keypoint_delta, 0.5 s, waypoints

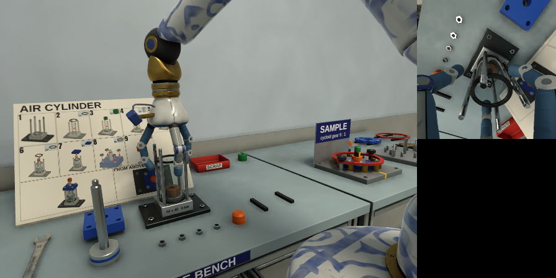R -91 156 509, 0 100 0, -43 0 90, 79, tips 0 -48 146, 41 24 147, -41 24 147. Base. Camera 1126, -1 20 98, 100 4 0

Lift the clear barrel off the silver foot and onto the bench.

R500500500495500510505500489t500507500i494497500m506496500 B500500500
